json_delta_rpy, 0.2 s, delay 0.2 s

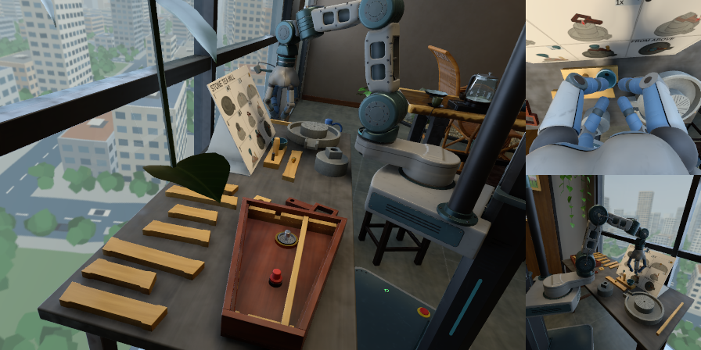R 568 72 150, 0 0 -100, -34 -94 0, 30, tips 0 -25 158, 24 0 157, 0 24 158, -25 0 158. Base. Camera -105 986 482, 55 -70 -46, -75 -65 10

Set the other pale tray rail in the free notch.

{"arm": {"position": {"x": 28.6, "y": -52.8, "z": 0.3}, "rotation": {"roll": 0.2, "pitch": 0.0, "yaw": 18.0}}}
